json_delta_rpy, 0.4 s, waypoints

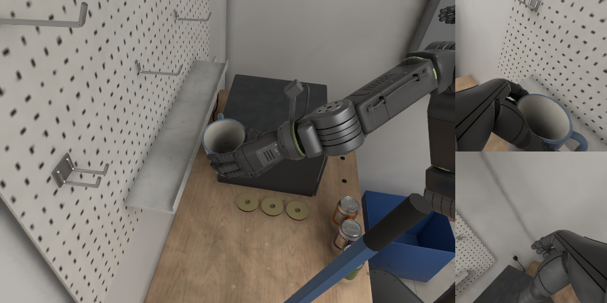R 366 -104 573, 37 86 -35, 92 -39 1, 81, tips 13 -10 103, 18 89 104, 3 90 105, -11 90 102, -24 88 86. L 346 644 514, 87 3 -49, 17 -96 24, 73, tips 12 6 104, 17 -81 105, 3 -79 105, -11 -75 102, -23 -74 92. Camera -29 914 953, 58 -41 -70, -56 -83 2

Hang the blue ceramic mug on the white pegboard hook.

{"right": {"position": {"x": -0.3, "y": 1.2, "z": 0.1}}, "left": {"position": {"x": 9.7, "y": 38.6, "z": 115.4}, "rotation": {"roll": 0.6, "pitch": -15.5, "yaw": -8.4}, "grip": 0.72, "thumb": {"thumb_x": 3.1, "thumb_y": -40.0, "thumb_z": 0.0}, "index": {"index_x": -0.2, "index_y": 29.0, "index_z": -1.9}, "middle": {"middle_x": 0.8, "middle_y": 13.4, "middle_z": -1.6}, "ring": {"ring_x": 1.0, "ring_y": 6.0, "ring_z": 0.0}}}
